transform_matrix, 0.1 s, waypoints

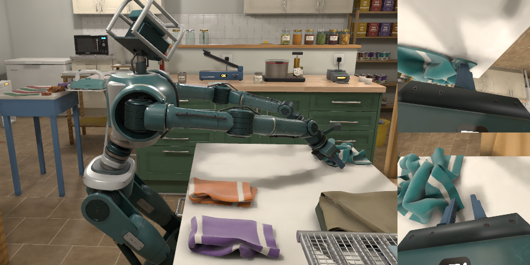R 759 -48 818, 68 19 -70, 27 -96 0, 33. L 758 172 819, 66 -19 -73, 28 96 0, 0. Base. Camera 208 -1318 1312, 2 96 -28, 100 -2 0
right matrix: 0.679 0.267 0.684 0.759 0.188 -0.964 0.190 -0.048 0.710 -0.001 -0.704 0.818; gripper: 0.033
left matrix: -0.700 0.282 0.656 0.758 0.206 0.959 -0.193 0.172 -0.684 0.000 -0.729 0.819; gripper: 0.000
base: 0.000 0.000 0.000

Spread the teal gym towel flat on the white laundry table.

right matrix: 0.687 0.263 0.677 0.758 0.193 -0.965 0.178 -0.068 0.700 0.008 -0.714 0.813
left matrix: -0.707 0.277 0.650 0.754 0.203 0.961 -0.188 0.174 -0.677 0.000 -0.736 0.815
